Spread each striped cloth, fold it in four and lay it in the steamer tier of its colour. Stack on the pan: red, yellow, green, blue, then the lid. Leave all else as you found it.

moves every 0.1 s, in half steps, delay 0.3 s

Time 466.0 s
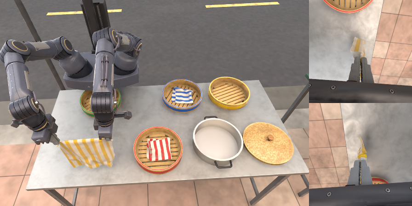C549 R393693358510599501491500600002e352628427 L448693361490599499507500400002e448622440

hold
hold
hold
hold
hold
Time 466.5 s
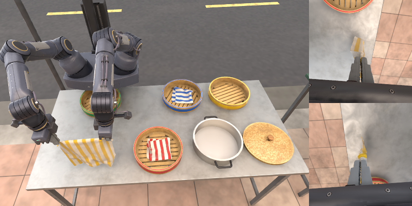C549 R393693358510599501491500600002e352628427 L448693361490599499507500400002e448622440

hold
hold
hold
hold
hold
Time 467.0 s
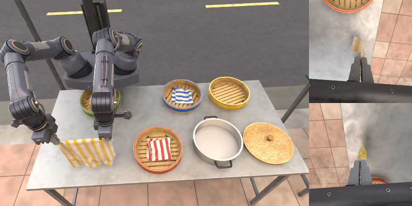C549 R393693358510599501491500600002e352628427 L448693361490599499507500400002e448622440

hold
hold
hold
hold
hold
